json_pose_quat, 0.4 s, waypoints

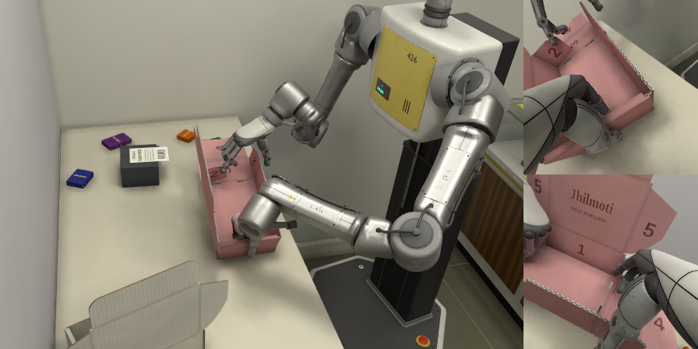R 494 -124 133, 8 0 -100, 99 -8 8, 100, tips 8 -17 130, 22 119 132, 4 80 123, -13 90 126. L 572 79 23, -1 -1 -100, 17 99 -1, 1, tips 16 -37 134, 18 -58 132, 7 -49 68, -11 -47 60. Base. Camera 1066 1034 1037, -39 -72 -58, -90 43 7
{"right": {"position": [0.494, -0.124, 0.133], "rotation": [0.028, 0.735, 0.677, 0.032], "gripper": 0.100, "thumb": [0.008, -0.017, 0.130], "index": [0.022, 0.119, 0.132], "middle": [0.004, 0.080, 0.123], "ring": [-0.013, 0.090, 0.126]}, "left": {"position": [0.572, 0.079, 0.023], "rotation": [0.005, -0.085, -0.996, 0.003], "gripper": 0.001, "thumb": [0.016, -0.037, 0.134], "index": [0.018, -0.058, 0.132], "middle": [0.007, -0.049, 0.068], "ring": [-0.011, -0.047, 0.060]}, "base": [0.000, 0.000, 0.000]}

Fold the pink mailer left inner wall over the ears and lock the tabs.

{"right": {"position": [0.495, -0.125, 0.132], "rotation": [0.028, 0.736, 0.676, 0.034], "gripper": 0.073, "thumb": [0.009, -0.010, 0.133], "index": [0.017, 0.113, 0.134], "middle": [0.006, 0.048, 0.084], "ring": [-0.011, 0.043, 0.077]}, "left": {"position": [0.572, 0.080, 0.020], "rotation": [0.000, -0.085, -0.996, 0.000], "gripper": 0.000, "thumb": [0.016, -0.047, 0.131], "index": [0.019, -0.054, 0.131]}}
